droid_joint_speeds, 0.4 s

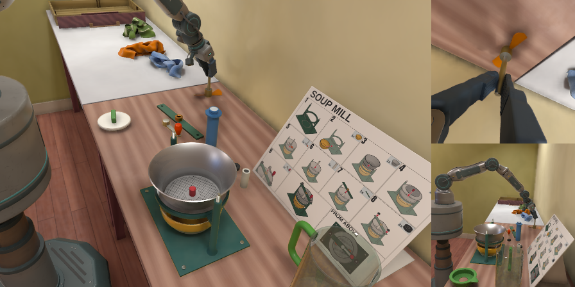R joints 10 63 72 2 15 -2, 819 -139 882, 49 -8 -87, 16 99 0, 11. Torso joints 256. Camera -125 -855 1413, 66 45 -60, 61 -79 8

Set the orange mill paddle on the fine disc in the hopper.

[0.04, -0.23, 0.17, -0.09, 0.06, 0.14, 1.00, 0.000]
